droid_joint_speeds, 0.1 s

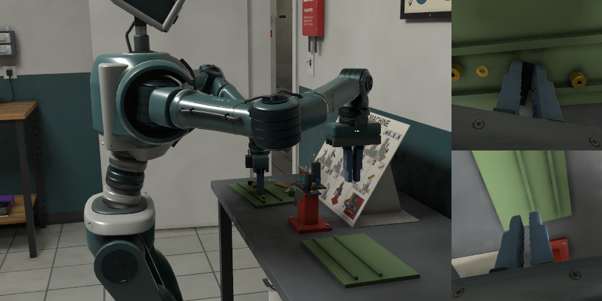R joints 85 55 -78 100 -92 99 -47, 468 -285 1040, 0 -2 -100, -100 -2 0, 8. L joints 87 50 -114 117 -104 67 -121, 375 205 872, 0 0 -100, -18 -98 0, 13. Torso joints 443. Base. Camera -25 -1442 1379, 17 96 -22, 98 -18 -3

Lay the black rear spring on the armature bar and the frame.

[0.00, 0.00, 0.00, 0.00, 0.00, 0.00, 0.00, 0.92, 0.05, 0.00, 0.03, 0.05, 0.04, 0.07, 0.07, 0.92, 0.000, 0.000, 0.000, 0.00]
